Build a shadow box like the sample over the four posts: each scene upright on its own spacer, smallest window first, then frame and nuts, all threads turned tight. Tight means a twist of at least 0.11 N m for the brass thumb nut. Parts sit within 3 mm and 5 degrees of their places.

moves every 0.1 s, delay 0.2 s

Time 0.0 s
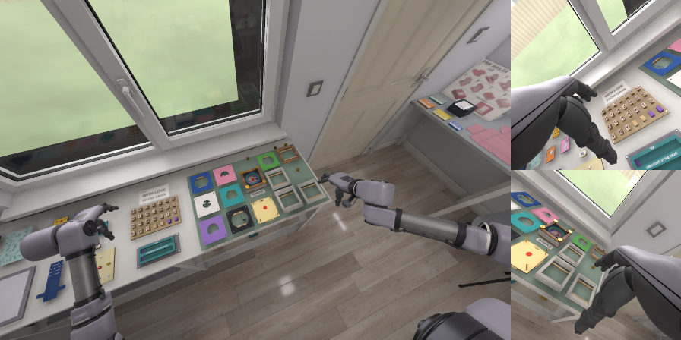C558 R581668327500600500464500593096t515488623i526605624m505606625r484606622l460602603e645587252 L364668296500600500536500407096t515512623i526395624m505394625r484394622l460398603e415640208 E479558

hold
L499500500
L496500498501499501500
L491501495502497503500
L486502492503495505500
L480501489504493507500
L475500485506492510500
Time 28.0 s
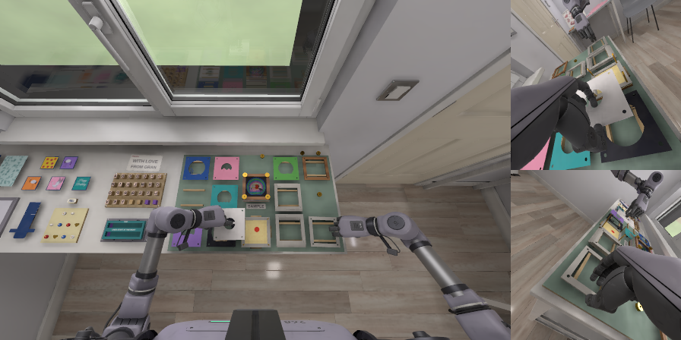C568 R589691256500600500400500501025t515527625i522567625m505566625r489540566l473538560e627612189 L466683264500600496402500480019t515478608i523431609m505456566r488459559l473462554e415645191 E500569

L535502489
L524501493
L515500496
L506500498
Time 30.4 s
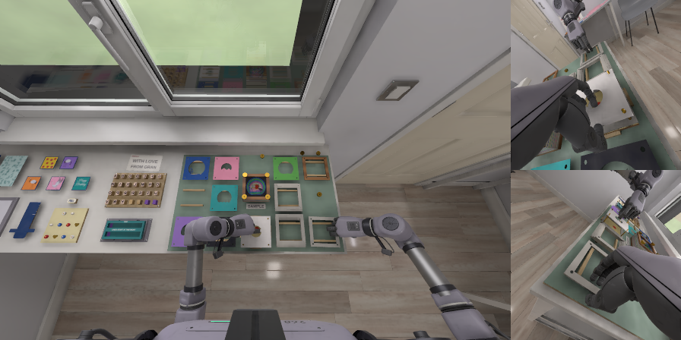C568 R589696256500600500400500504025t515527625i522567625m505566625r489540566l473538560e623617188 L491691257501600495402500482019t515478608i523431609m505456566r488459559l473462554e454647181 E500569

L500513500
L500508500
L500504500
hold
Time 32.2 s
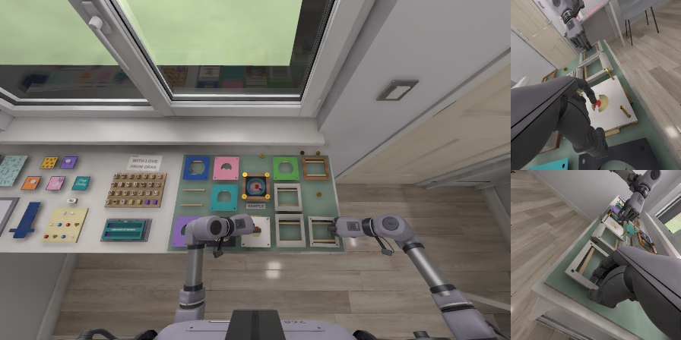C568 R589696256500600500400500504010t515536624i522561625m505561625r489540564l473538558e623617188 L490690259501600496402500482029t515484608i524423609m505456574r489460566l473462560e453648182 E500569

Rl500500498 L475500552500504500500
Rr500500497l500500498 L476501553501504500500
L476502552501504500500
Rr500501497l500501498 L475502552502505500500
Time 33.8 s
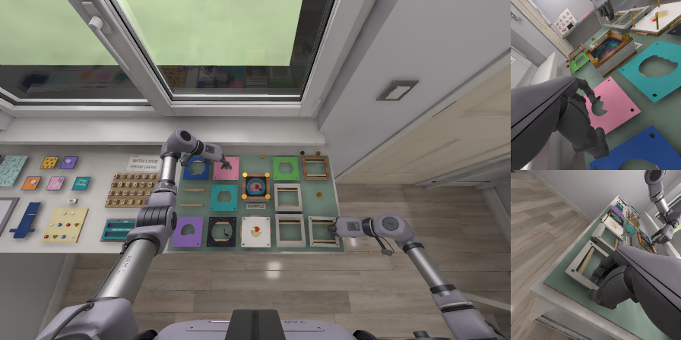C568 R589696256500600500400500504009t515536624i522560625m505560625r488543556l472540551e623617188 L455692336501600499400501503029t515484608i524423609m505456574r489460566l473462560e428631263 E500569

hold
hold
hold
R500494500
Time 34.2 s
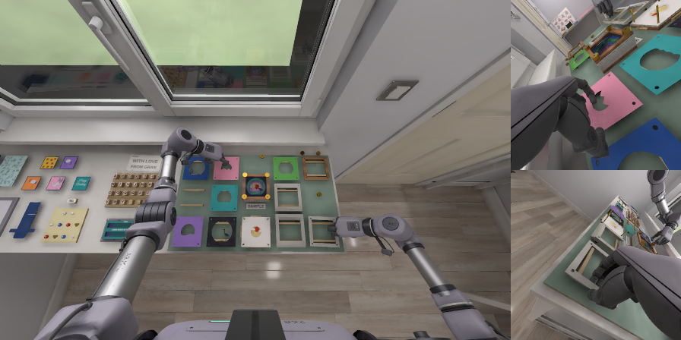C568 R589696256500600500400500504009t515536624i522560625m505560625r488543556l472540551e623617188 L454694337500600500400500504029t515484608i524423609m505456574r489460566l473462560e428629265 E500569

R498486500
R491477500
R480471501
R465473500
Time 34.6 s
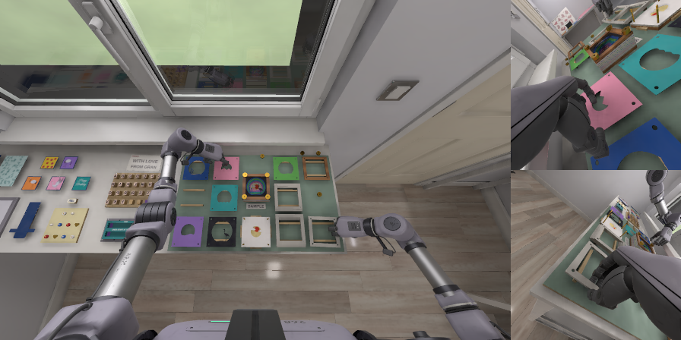C568 R588694256500600500400500504009t515536624i522560625m505560625r488543556l472540551e625614188 L454694337500600500400500504029t515484608i524423609m505456574r489460566l473462560e428629265 E500569

R454480500
R448486500499499501500
R447489501t501513496m500493497
R449493501500499501500 L500500500
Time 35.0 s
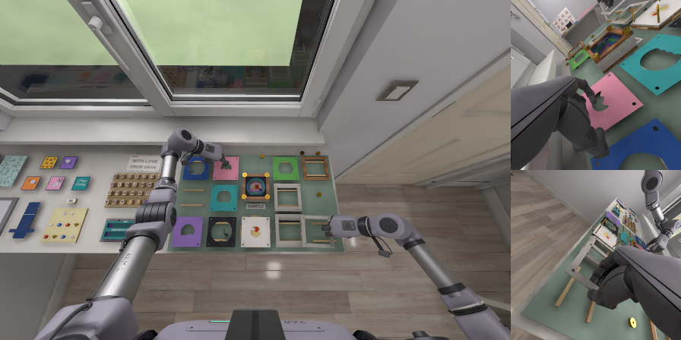C568 R575683256500600500400500504009t515536624i522560625m505560625r488543556l472540551e626613188 L454694337500600500400500504029t515484608i524423609m505456574r489460566l473462560e428630265 E500569

R449496500
R450499500500499501500
R451501501
R449502501500499501500
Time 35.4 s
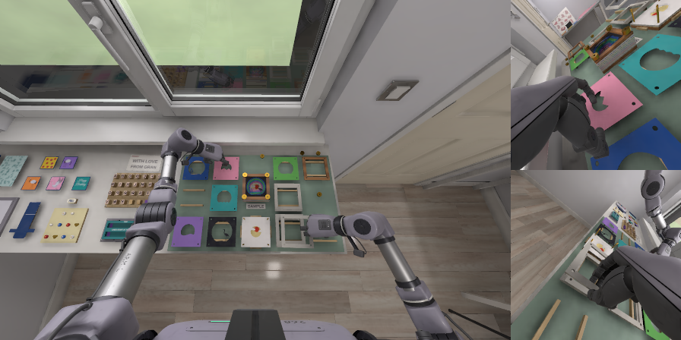C568 R553680256500600500400500502009t514536624i522560625m505560625r488543556l472540551e608632187 L454694337500600500400500504029t515484608i524423609m505456574r489460566l473462560e428630265 E500569

R450502500
R456502500500499501500
R464502500
R474501500
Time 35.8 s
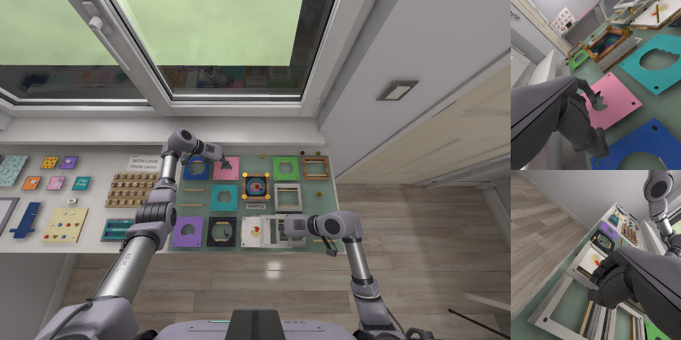C568 R532681257499600500400499501009t514536624i522560625m505560625r488543556l472540551e579647186 L454694337500600500400500504029t515484608i524423609m505456574r489460566l473462560e428630265 E500569

R483500500
hold
R499500500
R500500500
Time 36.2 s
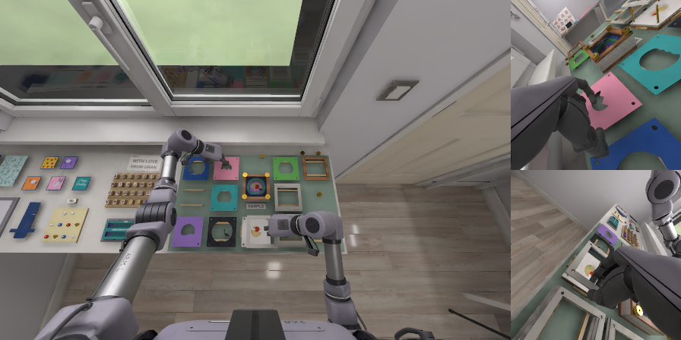C568 R520681257499600500400499500009t514536624i522560625m505560625r488543556l472540551e561650185 L454694337500600500400500504029t515484608i524423609m505456574r489460566l473462560e428630265 E500569

hold
R499500500 L500501500
R497502500501500501500 L500506500500501500500
R493505499502500501500 L500511500
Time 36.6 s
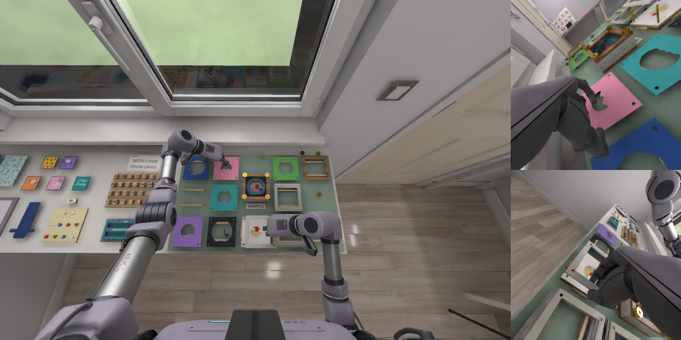C568 R520681257498600500400498500009t514536624i522560625m505560625r488543556l472540551e560650185 L454694337500600500400500504029t515484608i524423609m505456574r489460566l473462560e428630265 E500569

R490506499503500502500 L500513499
R489505499503500502500 L500511499
R492503500 L500507500
R495503500501500501500
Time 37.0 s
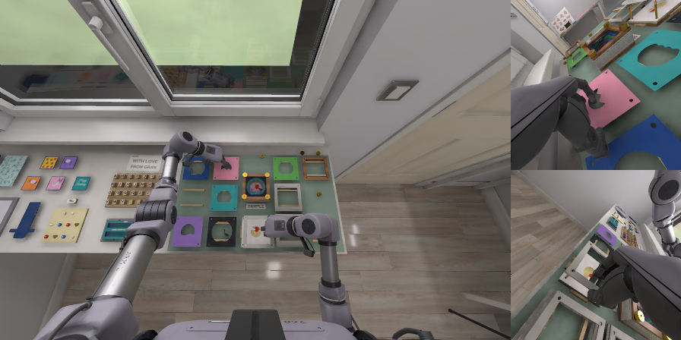C568 R517683257497600503400497500009t514536624i522560625m505560625r488543556l472540551e557649183 L454698337500600500400500505029t515484608i524423609m505456574r489460566l473462560e428629266 E500569

R498503500
R500504499
R500505500
R500506500
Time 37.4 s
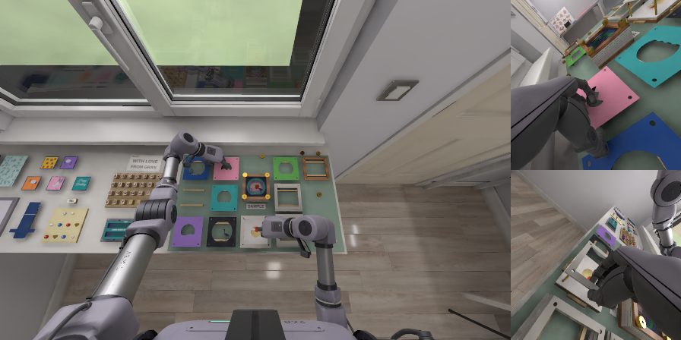C568 R515684257495600505400495500009t514536624i522560625m505560625r488543556l472540551e554649181 L454699337500600500400500505029t515484608i524423609m505456574r489460566l473462560e429628267 E500569

hold
hold
hold
R500506500
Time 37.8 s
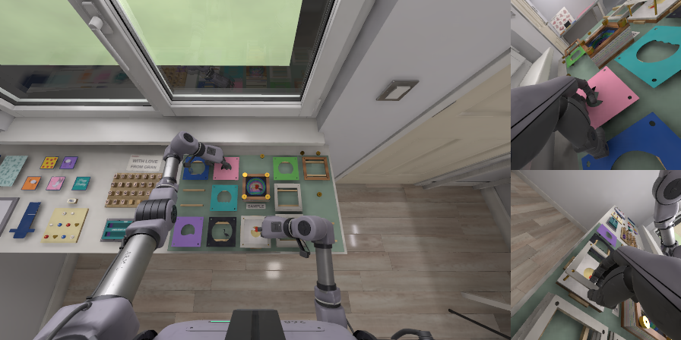C568 R515686257495600505400495500009t514536624i522560625m505560625r488543556l472540551e554648181 L454699337500600500400500505029t515484608i524423609m505456574r489460566l473462560e429628267 E500569

R500512500
R500515500
R500515500
R500512500
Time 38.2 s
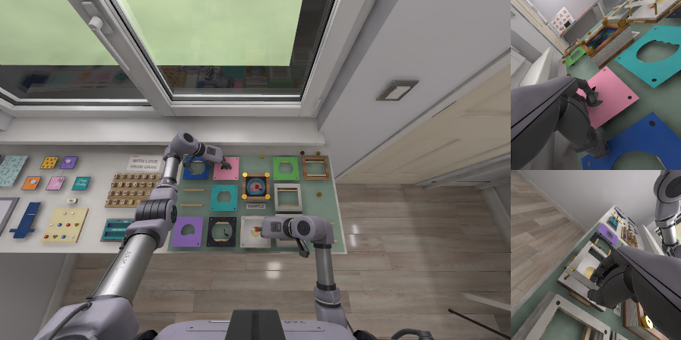C568 R515689257495600505400495500009t514535624i522560625m505560625r488543556l472540551e554648181 L454699337500600500400500505029t515484608i524423609m505456574r489460566l473462560e429628267 E500569

R500508500
hold
R500501500
hold
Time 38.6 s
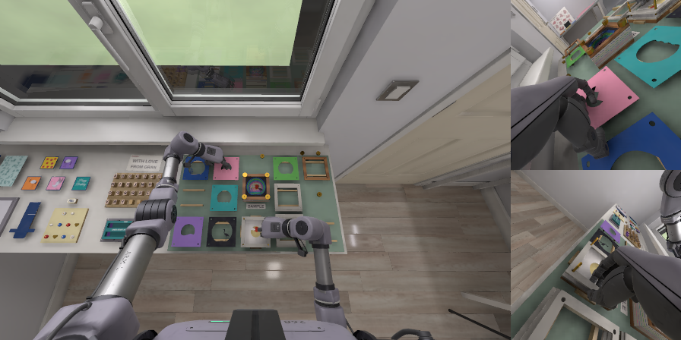C568 R515694257495600505400495500009t514535624i522560625m505560625r488543556l472540551e554648181 L454699337500600500400500505029t515484608i524423609m505456574r489460566l473462560e429628267 E500569

hold
Rt501507498i500497499m500497498 Lt500497500i500503500
R500499500t499500500i500499500m500499500 Lt500496500i499505500
R500498500t500499500i500501500m500501500 Lt500495500
Lt500495500i499505500
R500499500t501500500i500501500m500501500 Li499505500
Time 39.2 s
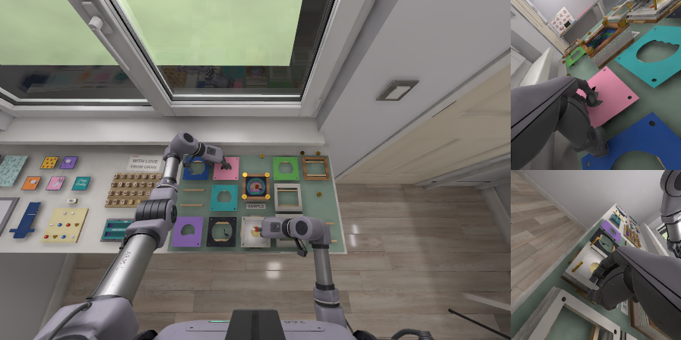C568 R515694257495600505400495500011t514534624i522560625m505560625r488543556l472540551e554648181 L454699337500600500400500505026t515482608i523425609m505456574r489460566l473462560e429628267 E500569

R500498500t500499500i500501500m500501500
R500493500t500495500i500505500m500505500 Lt500502500i500501500
R501487501t500493500i501506500m500505500r500498505l500499504 Lt500499500i500502499m500500499r500499499l500500499
R504476504t501495500r500499505 Lt501498499i500503498m500500497r500500497l500500497
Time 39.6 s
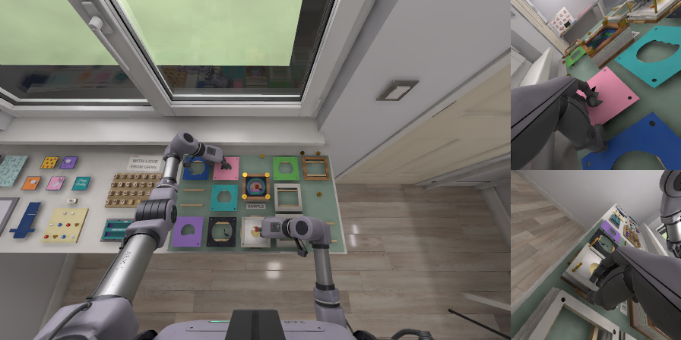C568 R515693257495600505400495500013t514533624i522562625m505562625r488543556l472540551e554648181 L454699337500600500400500505020t515478608i523430610m505456574r489460566l473462560e429628267 E500569

R509469509i500501500r500499505l500499504 Lt501497500i500504499
R519475521499500499500r500499506l500499504 Lt501496499m500500497r500500497l500500497
R529489531l500499504 Li500504500m500500497r500500497l500500498
R535498537499500499500l500499504 Lt500496499m500500497r500500497l500500498
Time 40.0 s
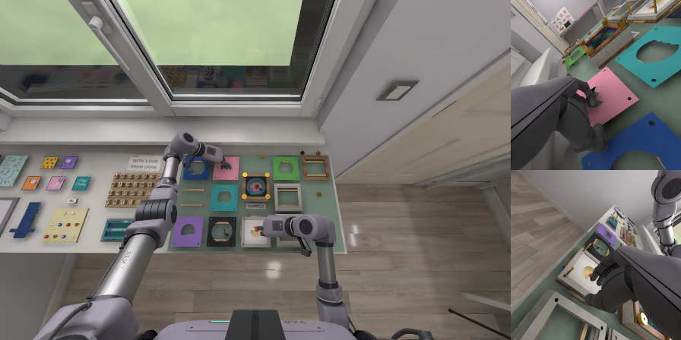C568 R516684258495600505400495500025t515527624i522567625m505566625r488541561l473539555e556649183 L454699337500600500400500505019t516478608i523432609m505456572r489460564l473462557e429628267 E500569

R535502537499501499500 L501501500m500500497r500500497l500499498
R535503538498501498500r500500501
R536503538 Lm500500498r500499498
R535504538499500498500
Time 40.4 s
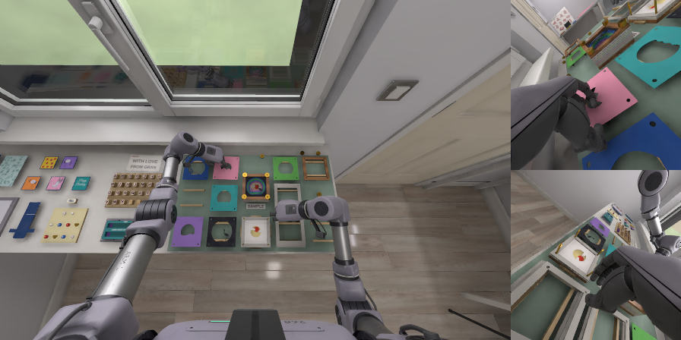C568 R530682272497600503400497501024t515527624i522566625m505567625r489540565l473538559e573650200 L454699337500600500400500505018t515477608i523433609m505456568r489460560l473462555e429628267 E500569

R532508535
R527512529499500499500
R522516522
R515514515500500499500
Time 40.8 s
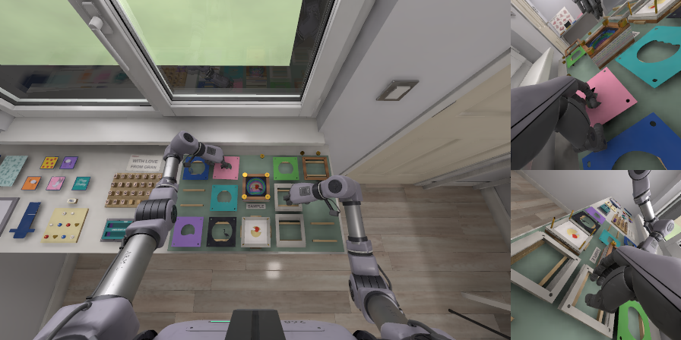C568 R545684288499600501400499501024t515527624i522566625m505567625r489540566l473538560e584648215 L454699337500600500400500505017t515477608i523433609m505456566r488459558l473462554e429628267 E500569

R508509508 Lr500499500l500499499
R503505503500500499500
R501501501
hold
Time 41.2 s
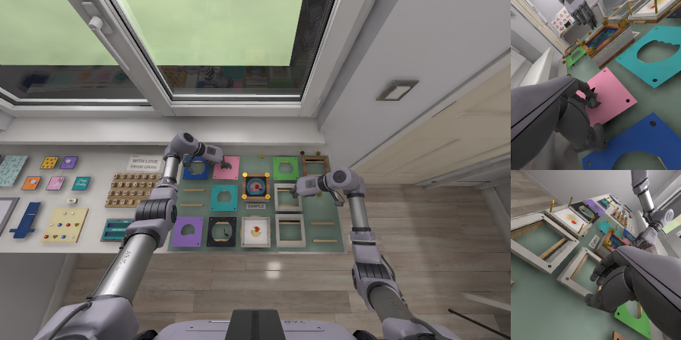C568 R552689295499600500400499501024t515527624i522566625m505567625r489540566l473538560e586646221 L454699337500600500400500505017t515477608i523433609m505456566r488459558l473461554e429628267 E500569

hold
L500494500
L500487498
L500477489
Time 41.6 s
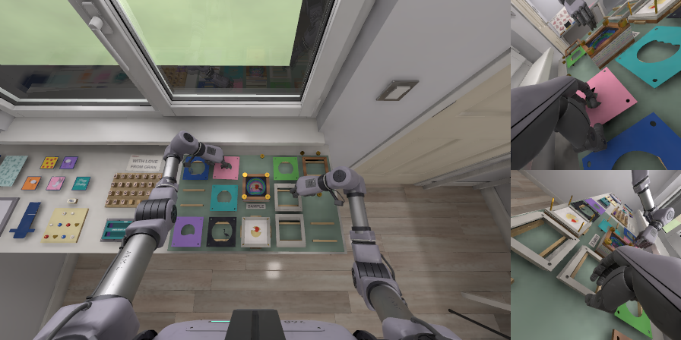C568 R552689296500600500400500501024t515527624i522566625m505567625r489540566l473538560e586646222 L454699337500600500400500505017t515477608i523433609m505456566r488458558l472461553e429628267 E500569

L499472477
L499478461
L499488451499499500500
L500493444498499499500
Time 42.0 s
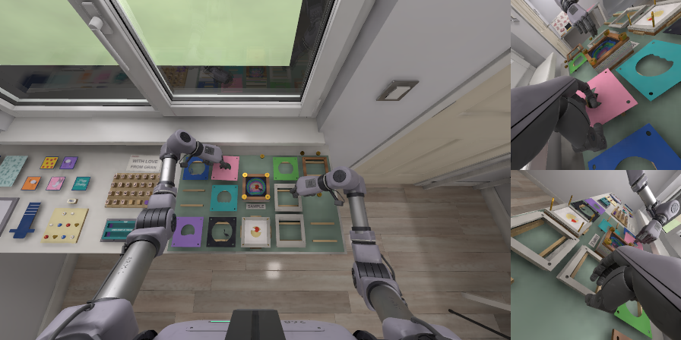C568 R552689296500600500400500501024t515527624i522566625m505567625r489540566l473538560e586646222 L454690332500600501400500505017t515476608i523432610m505456566r488458558l472461553e427634259 E500569

L500494444
L499494445498500499500
L499495445
L499495446498500499500
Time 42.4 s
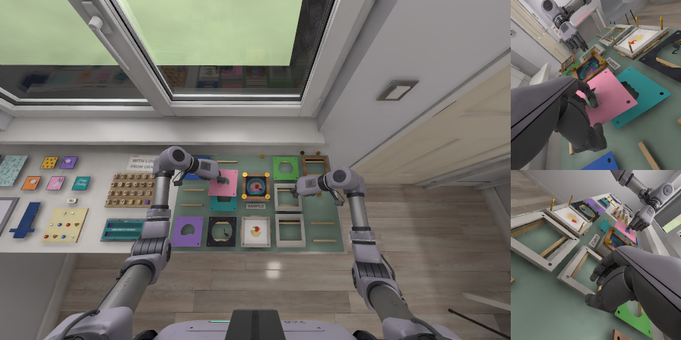C568 R552689295500600500400500501024t515527624i522566625m505567625r489540566l473538560e586646222 L454686310500600500400500504017t515476608i523432610m505456566r488458558l472461553e421644238 E500569

L500495446498499499500t501496499i500505498
L504496446
L510496448498500500500
L524498458498500499500
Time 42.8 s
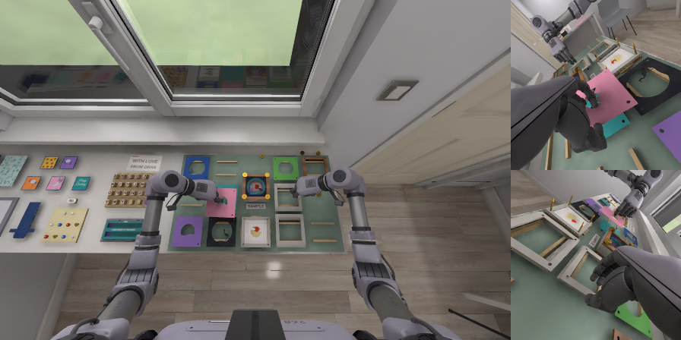C568 R552689296500600500400500501024t515527624i522566625m505567625r489540566l473538560e586646222 L454684287501600498400501503017t515476608i523432610m505456566r488458558l472461553e414647217 E500569

L537500468498499499500
L546502476
L548503482
L544503487498500500500
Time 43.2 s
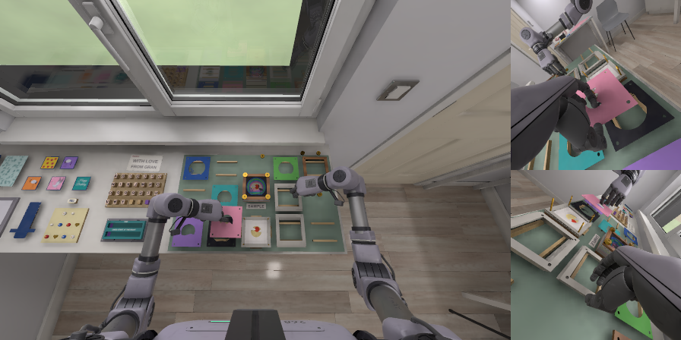C568 R552689295500600500400500501024t515527624i522566625m505567625r489540566l473538560e586646222 L463683269501600496400501502017t515476608i523433610m505456566r488458558l472461553e417648200 E500569

L538502489
L528501492
L516500495500500499500
L507500498
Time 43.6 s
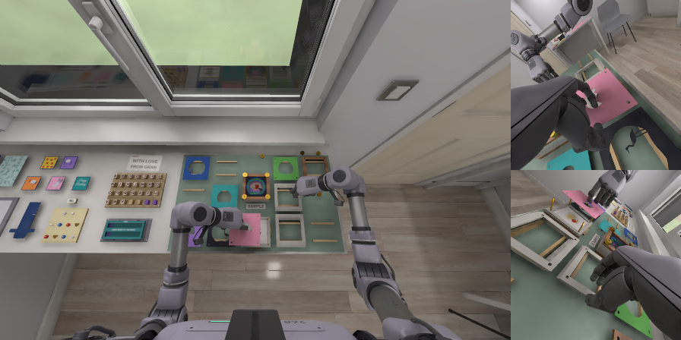C568 R552689296500600500400500501024t515527624i522566625m505567625r489540566l473538560e586646222 L481684262501600495400501502017t515476608i523433610m505456566r488458558l472461553e441651193 E500569

hold
L500500500
hold
R500501500 L500500500
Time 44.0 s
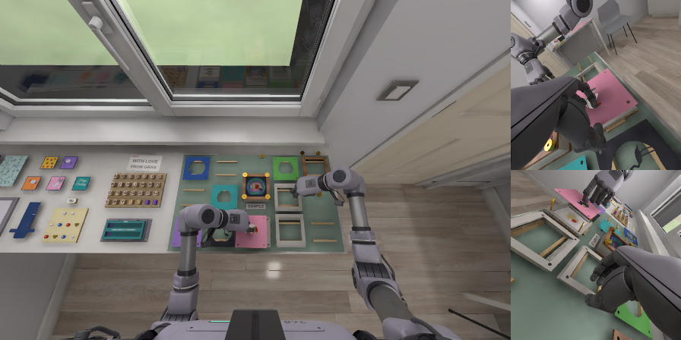C568 R552689295500600500400500501024t515527624i522566625m505567625r489540566l473538560e586646222 L486684260502600495400502502017t515476608i523433610m505456566r488458558l472461553e447651191 E500569

R500506500 L503503500
R500512500 L507505500500499501500
R500514499 L510505499
R500513499 L510504499500500501500
R500508500 L507504500500500501500
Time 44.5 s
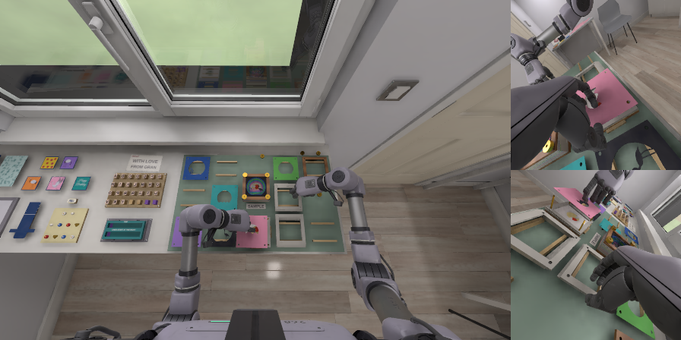C568 R552692296500600500400500501024t515527624i522566625m505567625r489540566l473538560e585646222 L487685260501600494400501501017t515476608i523433610m505456566r488458558l472461553e449651191 E500569

L504503500
L502503500
L500504500
L500505500
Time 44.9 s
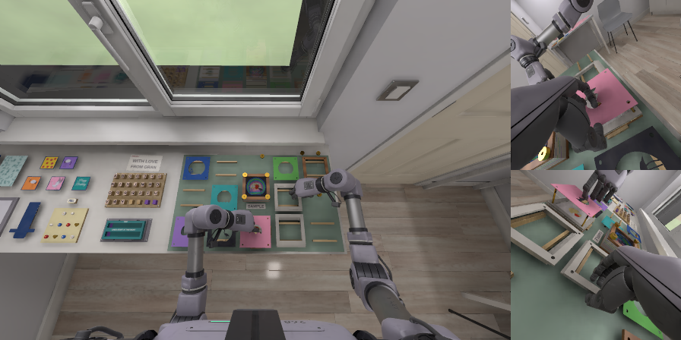C568 R552696295500600500400500501024t515527624i522566625m505567625r489540566l473538560e584647221 L490687260500600494400500501017t515476608i523433610m505456566r488458558l472461553e454650190 E500569

L500505500
L500504500
hold
hold
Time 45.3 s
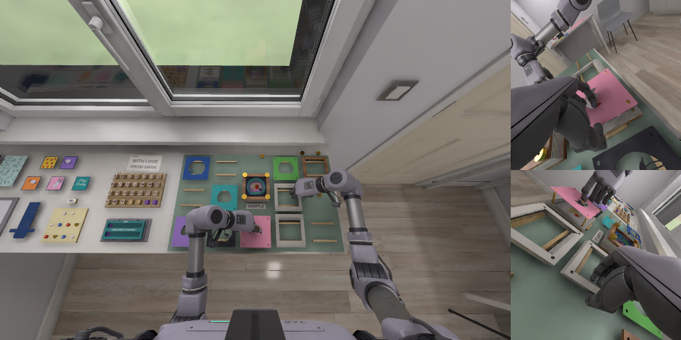C568 R552695295500600500400500501024t515527624i522566625m505567625r489540566l473538560e584647221 L490689260500600494400500501017t515476608i523433610m505456566r488458558l472461553e454650190 E500569

hold
L500505499
L500511499
L500515500
L500515501
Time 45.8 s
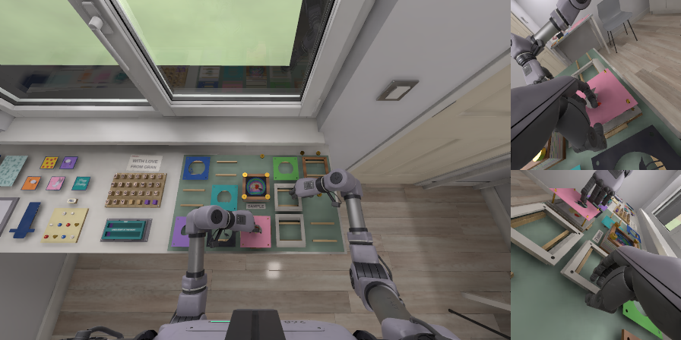C568 R552695295500600500400500501024t515527624i522566625m505567625r489540566l473538560e584647221 L490690260500600495400500501017t515476608i523433610m505456566r488458558l472461553e453650190 E500569

L500512500
L500508500
hold
L500501500
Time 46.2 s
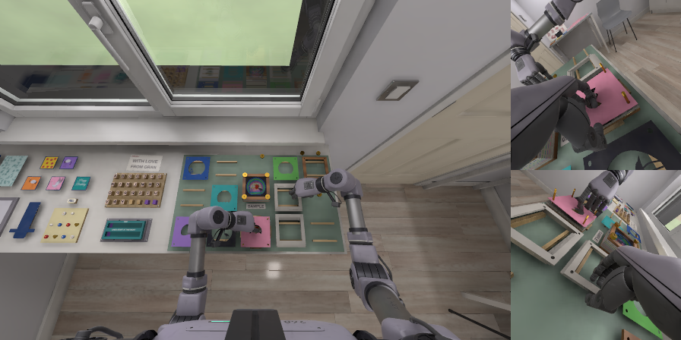C568 R552695295500600500400500501024t515527624i522566625m505567625r489540566l473538560e584647221 L490696260500600494400500501017t516476608i523433609m505456566r488458558l472461553e453650189 E500569

hold
hold
Rt500502500m500499500 L500499500t500496499
Rt500505500i500497500m500496500 Lt500499499i500501499m500500502r500501502l500501501
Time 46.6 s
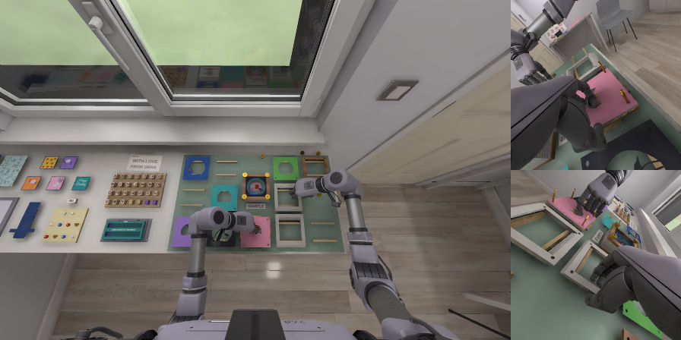C568 R552695295500600500400500501024t515527624i522566625m505567625r489540566l473538560e584647221 L490697260500600494400500501017t516476608i523433609m505456566r488458558l472461553e452650189 E500569

Rt500505500 L500499500t500503501i501496500m500500505r500501505l500501504
Rt500505500i500496500m500496500 L500498500t500506500i501492500m500500506r500501506l500502506
Rt500504500i500496500m500496500 Lt500507501i501491500m500500506r500501505l500501505
Rt500504500m500496500 L500498500t500504500
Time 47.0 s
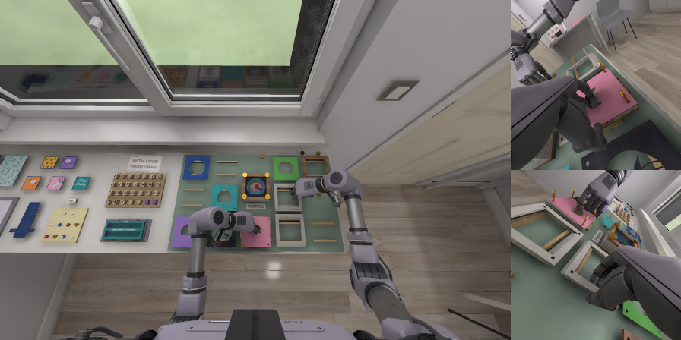C568 R552695295500600500400500501017t515531624i522564625m505563625r489540566l473538560e584647221 L490697260500600494400500501019t516477608i523431609m505456569r489459562l473462556e452650189 E500569

Rt500505500i500496500m500495500 L500493500i500499500
Rt500499500i500496500m500501500 L498485500r500500501
Rt500502499i500501500m500499499 L490475500
Rt501508497i500499499m500497498r500500499l500500499 L477470500
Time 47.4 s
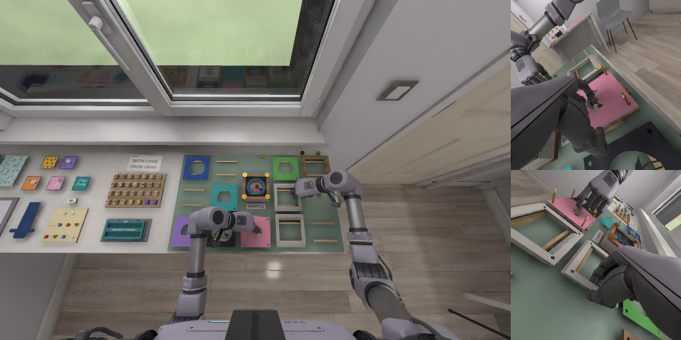C568 R552695295500600500400500501011t515534625i522560625m505560626r489540566l473538560e584647221 L490694260500600495400500501027t515483609i524424609m505456574r489460566l473462559e453650189 E500569

Rt501514496i500496499m500494498r500500497l500500497 L461479499500498500500
Rt501516495i499493498m500492497 L449494499500497500500
Rt501514496r500500497l500500498 L443501498501497500500
Rr500500497l500500498 L442502498501496500500
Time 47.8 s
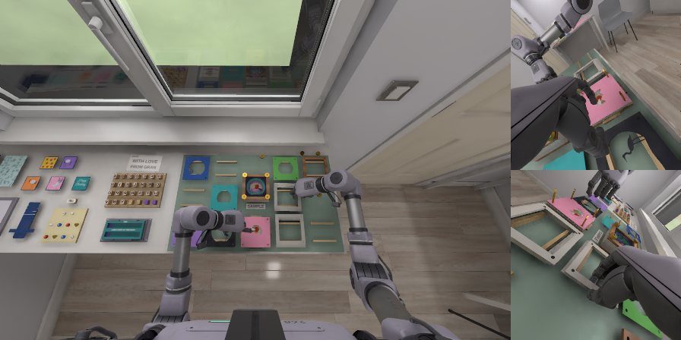C568 R552695295500600500400500501010t515536624i522561625m505560625r489540564l473538558e584647221 L478685260500600495400500499027t515483609i524425609m505456574r489460566l473462559e441651191 E500569

Rl500500498 L443502498501496501500
Rr500500497l500500498 L442503499501496501500
L444503499502495500500
Rr500501497l500501498 L444503498502495500500
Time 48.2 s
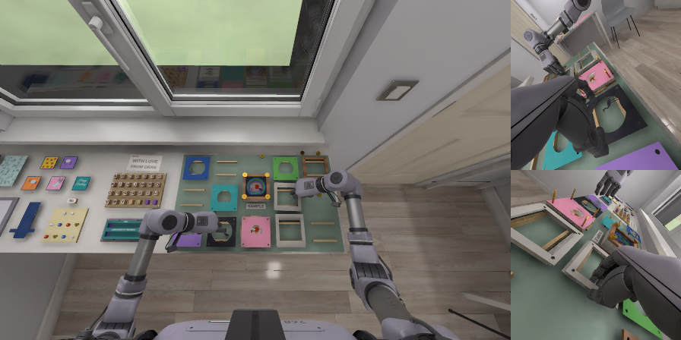C568 R552695295500600500400500501009t515536624i522560625m505559625r489540561l473538555e584647221 L454685260500600496400500494027t515483609i524425609m505456574r489460566l473462559e407642190 E500569

L443504498501496501500
L447506498501496501500
Rr500501498l500501498 L454513499502496500500
L462518498502497500500
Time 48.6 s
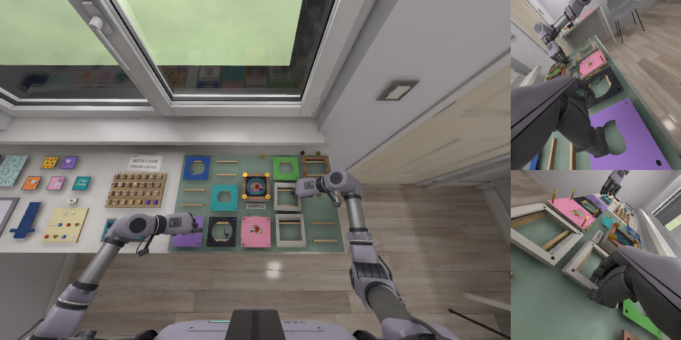C568 R552695295500600500400500501009t515536624i522560625m505559625r488541558l473539553e585646221 L430687259500600498401500487027t515483609i524425609m505456574r489460566l473462559e382622189 E500569

L476517499
L486512499500499501500
R500500500 L494506500
hold
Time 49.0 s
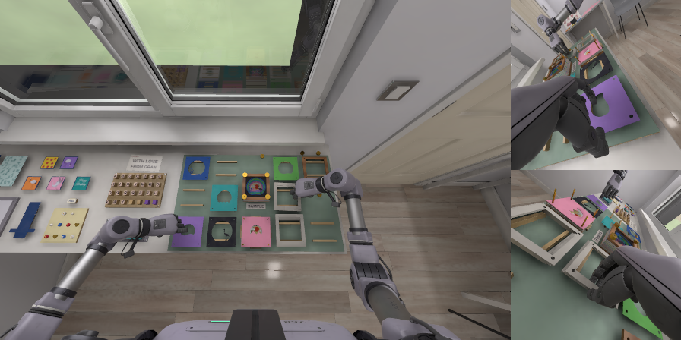C568 R552695295500600500400500501009t515536624i522560625m505559625r488542556l472540551e584647221 L416693259501600500401501483027t515483609i524425609m505456574r489460566l473462559e375614189 E500569

hold
hold
R500494500
R500486498
R500478488
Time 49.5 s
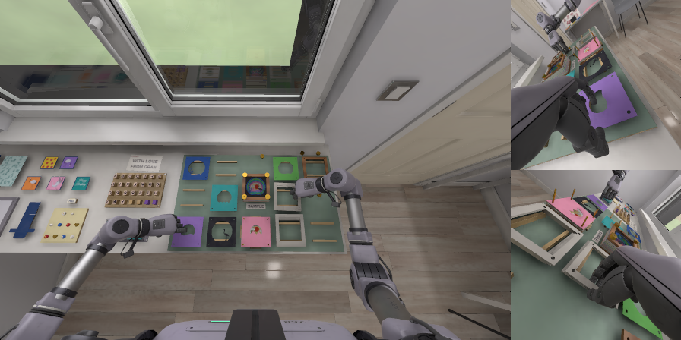C568 R552695295500600500400500501009t515536624i522560625m505559625r488542556l472540551e584647221 L415694259500600500401500483027t515483609i524425609m505456574r489460566l473462559e375614189 E500569

R501474475
R501477461
R500482453500499500500
R496487450500499501500
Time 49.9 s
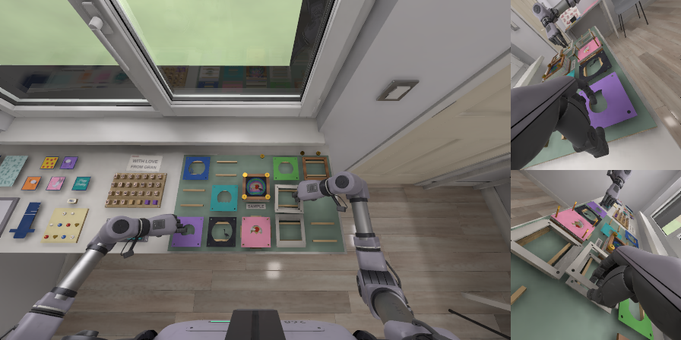C568 R552686288500600500400500501009t515536624i522560625m505559625r488542556l472540551e588646217 L415694259500600500401500483027t515483609i524425609m505456574r489460566l473462559e375614189 E500569

R489489451500498501500
R475494460
R462498471499499501500
R453501479499499501500
